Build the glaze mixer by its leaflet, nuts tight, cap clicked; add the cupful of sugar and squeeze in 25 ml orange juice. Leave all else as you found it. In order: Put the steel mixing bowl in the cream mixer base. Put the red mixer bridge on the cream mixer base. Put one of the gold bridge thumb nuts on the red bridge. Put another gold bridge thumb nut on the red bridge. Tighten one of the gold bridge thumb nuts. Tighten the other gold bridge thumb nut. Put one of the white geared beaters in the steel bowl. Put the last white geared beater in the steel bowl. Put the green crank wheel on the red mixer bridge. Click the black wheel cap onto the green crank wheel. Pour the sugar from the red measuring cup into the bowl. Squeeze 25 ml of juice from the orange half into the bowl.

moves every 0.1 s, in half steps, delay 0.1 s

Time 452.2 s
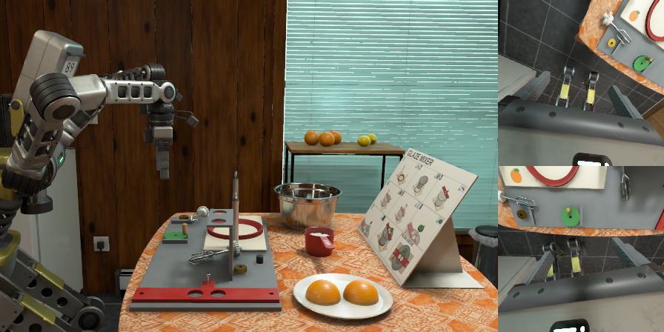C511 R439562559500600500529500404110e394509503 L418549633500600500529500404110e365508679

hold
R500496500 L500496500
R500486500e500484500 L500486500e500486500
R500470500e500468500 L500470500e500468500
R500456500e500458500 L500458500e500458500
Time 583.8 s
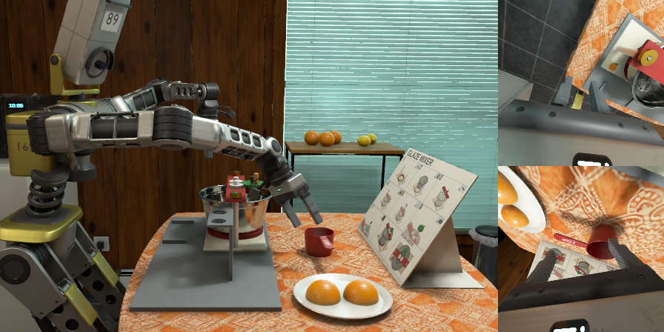C511 R537590541551585488459536584098e457524501 L462564640500600500529500404032e411511691

R500498436459426516500
R498500436461424514500
R498500436463424513500
R498500436463424513500
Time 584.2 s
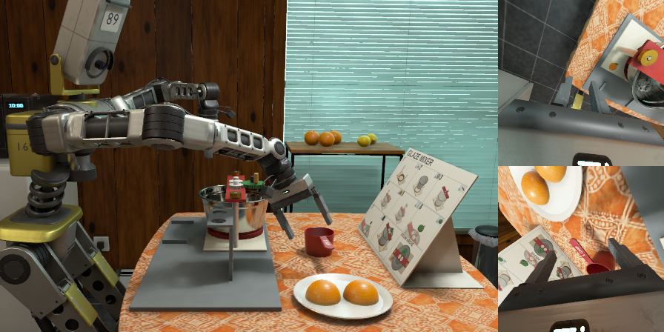C511 R537590527547587490420548536098e454523492 L462564640500600500529500404032e411511691

R500500436463424513500
R500502436463422513500
R498502436463422513500
R498500436465422511500
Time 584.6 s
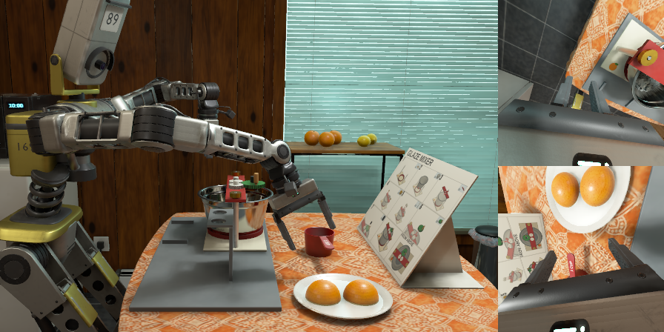C511 R537590513544589492412541474098e451523484 L462564640500600500529500404032e411511691

R498500436467422511500
R498500436467420511500
R498502436467420511500
R500502438469424511500
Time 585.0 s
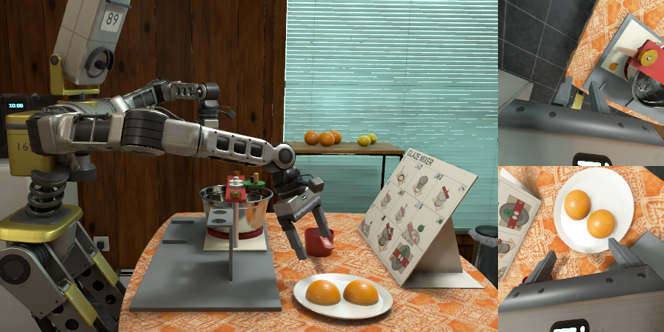C511 R536590498540591494447518417098e448524478 L462564640500600500529500404032e411511691

R501508442475438508500
R504518451480454506500
R505530471490476503500
R507530489
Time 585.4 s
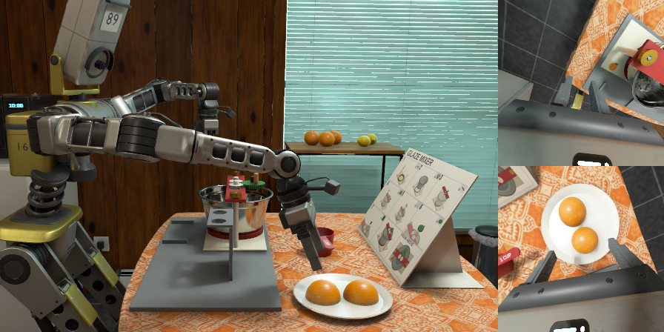C511 R537593486537593494485500401098e447527475 L462564640500600500529500404032e411511691

R504520498
hold
hold
R504524500500498500491
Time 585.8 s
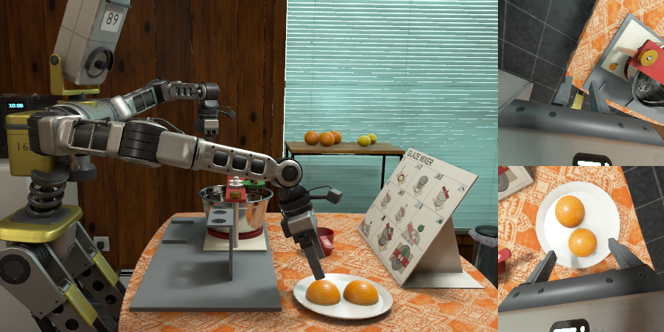C511 R537596485537593495486500401098e447530477 L462564640500600500529500404032e411511691

R508550499
R510560499
R510552499
R508542497
